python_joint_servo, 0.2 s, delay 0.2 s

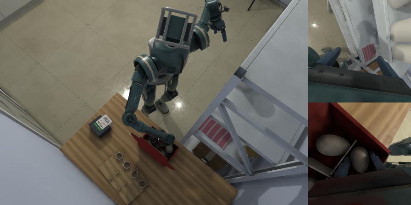R joints 55 51 -79 86 78 -103 149, 361 -341 43, -50 -17 -85, -81 43 39, 59. L joints 56 133 25 134 146 -100 117, 156 283 536, 51 19 -84, 84 -31 44, 110. Torso joints 503. Base. Camera 624 -672 1671, -27 28 -92, 59 81 7
right.servo_j([0.961, 0.885, -1.384, 1.494, 1.366, -1.791, 2.604])
right.gripper.move(0.059)
left.servo_j([0.973, 2.315, 0.430, 2.346, 2.555, -1.748, 2.038])
left.gripper.move(0.110)
torso.move(0.503)
base.move(0.000, 0.000, 0.000)

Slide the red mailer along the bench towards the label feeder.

right.servo_j([1.031, 0.946, -1.346, 1.655, 1.371, -1.894, 2.648])
right.gripper.move(0.054)
